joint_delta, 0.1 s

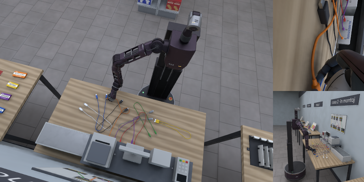R joints 39 60 -126 71 -52 -55 111, 337 -483 806, 35 -65 -67, 88 48 0, 7, tips 14 21 90, 16 44 92, 5 37 62, -8 34 55, -18 33 50. Torso joints 833. Base. Camera 858 -183 2210, -43 -4 -90, -22 97 6

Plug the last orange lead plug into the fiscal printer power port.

R500500500500500500500493t502522490i503485486m501500497r500500497l500500499
